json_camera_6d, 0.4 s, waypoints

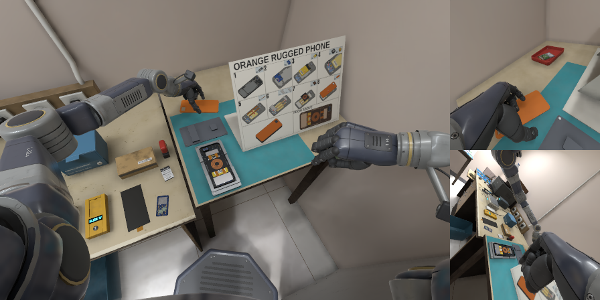R 204 25 442, -37 27 89, -88 -41 -24, 0, tips 21 44 80, 17 48 124, 6 43 74, -10 40 66, -22 39 60. L -97 -186 791, 42 55 72, -13 83 -55, 42, tips 15 -8 125, 15 -86 125, 6 -44 74, -10 -40 66, -21 -39 60. Base. Head 6 56. Camera 603, 0 -56 -83
{"right": {"position": [0.204, 0.025, 0.442], "rotation": [-0.296, 0.872, -0.390, -0.881, -0.407, -0.241], "gripper": 0.000, "thumb": [0.021, 0.044, 0.080], "index": [0.017, 0.048, 0.124], "middle": [0.006, 0.043, 0.074], "ring": [-0.010, 0.040, 0.066], "little": [-0.022, 0.039, 0.060]}, "left": {"position": [-0.097, -0.186, 0.791], "rotation": [0.897, -0.141, -0.419, -0.128, 0.826, -0.550], "gripper": 0.042, "thumb": [0.015, -0.008, 0.125], "index": [0.015, -0.086, 0.125], "middle": [0.006, -0.044, 0.074], "ring": [-0.010, -0.040, 0.066], "little": [-0.021, -0.039, 0.060]}, "base": [0.000, 0.000, 0.000], "head": [0.106, 0.979]}

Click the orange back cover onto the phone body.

{"right": {"position": [0.204, 0.025, 0.442], "rotation": [-0.295, 0.872, -0.391, -0.881, -0.407, -0.242], "gripper": 0.000, "thumb": [0.021, 0.044, 0.081], "index": [0.017, 0.048, 0.124], "middle": [0.006, 0.043, 0.075], "ring": [-0.010, 0.040, 0.066], "little": [-0.022, 0.039, 0.060]}, "left": {"position": [-0.106, -0.203, 0.823], "rotation": [0.908, -0.224, -0.354, -0.007, 0.836, -0.548], "gripper": 0.042, "thumb": [0.015, -0.007, 0.125], "index": [0.015, -0.085, 0.125], "middle": [0.006, -0.044, 0.074], "ring": [-0.010, -0.040, 0.065], "little": [-0.021, -0.039, 0.059]}, "base": [0.000, 0.000, 0.001], "head": [0.103, 0.977]}
